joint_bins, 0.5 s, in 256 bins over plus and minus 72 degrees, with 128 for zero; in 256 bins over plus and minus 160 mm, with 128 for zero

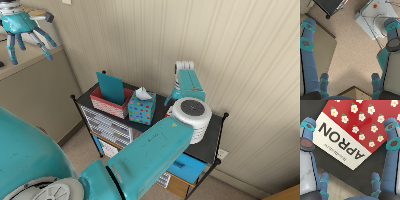R joints 82 42 -74 51 -92 91 120, 600 -313 808, -10 -9 -99, 8 99 -10, 126, tips 0 -73 123, 72 0 123, 0 72 123, -72 0 123. L joints 112 64 -61 112 -55 105 -9, 345 178 1100, 0 0 -100, 0 -100 0, 126, tips 0 73 123, 73 0 123, 0 -73 123, -73 0 123. Torso joints 340. Camera 90 -397 1359, 64 31 -71, 45 -89 2

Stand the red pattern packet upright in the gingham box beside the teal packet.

128 128 128 129 128 128 129 255 128 128 128 128 128 128 128 128 128 128 128 128 128 128 128 128 128 128 128 255 128 128 128 128 128 128 128 128 128 128 128 128 128
